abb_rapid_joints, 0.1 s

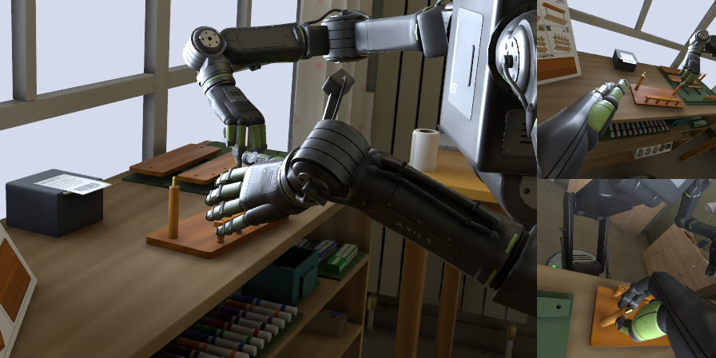R joints 73 54 -79 83 120 -95 -101, 412 -264 96, -5 4 -100, -64 76 7, 11, tips 15 35 125, 24 62 126, 6 60 126, -10 40 66, -21 39 59. L joints -5 52 11 122 103 -71 21, 336 201 158, -34 -74 -58, -93 37 7, 29, tips 56 -104 74, 27 -143 97, 4 -153 102, -18 -145 97, -39 -122 87. Torso joints 384. Base. Camera 372 1247 469, 0 -97 -26, -100 -1 6
T_ROB_R: MoveAbsJ [72.9,54.3,-78.7,83.5,120.3,-95.0,-100.9], vmax, fine, tool0;
T_ROB_R: g_MoveTo 10.5;
T_ROB_R: Set_thumb [14.9,35.1,124.9];
T_ROB_R: Set_index [23.7,61.6,125.6];
T_ROB_R: Set_middle [6.3,59.5,126.3];
T_ROB_R: Set_ring [-9.7,40.2,65.9];
T_ROB_R: Set_little [-21.5,38.9,59.4];
T_ROB_L: MoveAbsJ [-5.3,52.1,10.6,121.8,103.1,-71.0,20.7], vmax, fine, tool0;
T_ROB_L: g_MoveTo 29.3;
T_ROB_L: Set_thumb [55.5,-103.9,74.4];
T_ROB_L: Set_index [26.8,-143.3,96.7];
T_ROB_L: Set_middle [4.2,-153.1,101.6];
T_ROB_L: Set_ring [-17.6,-145.2,97.4];
T_ROB_L: Set_little [-39.4,-121.8,86.9];
Set_torso [383.9];
Set_base [0.0,0.0,0.0];

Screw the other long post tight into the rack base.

T_ROB_R: MoveAbsJ [72.9,54.3,-78.7,83.4,120.2,-95.0,-100.9], vmax, fine, tool0;
T_ROB_R: g_MoveTo 0.0;
T_ROB_R: Set_thumb [15.9,40.4,123.0];
T_ROB_R: Set_index [22.8,55.7,124.4];
T_ROB_R: Set_middle [6.3,54.7,124.4];
T_ROB_R: Set_ring [-9.9,40.2,65.2];
T_ROB_R: Set_little [-21.5,38.9,58.4];
T_ROB_L: MoveAbsJ [-5.3,52.1,10.5,121.7,103.0,-71.0,20.7], vmax, fine, tool0;
T_ROB_L: Set_thumb [55.7,-103.8,75.0];
T_ROB_L: Set_index [26.9,-142.5,97.5];
T_ROB_L: Set_middle [4.2,-153.5,102.4];
T_ROB_L: Set_ring [-17.6,-145.0,96.8];
T_ROB_L: Set_little [-39.8,-123.7,83.8];
Set_base [0.0,0.1,0.0];
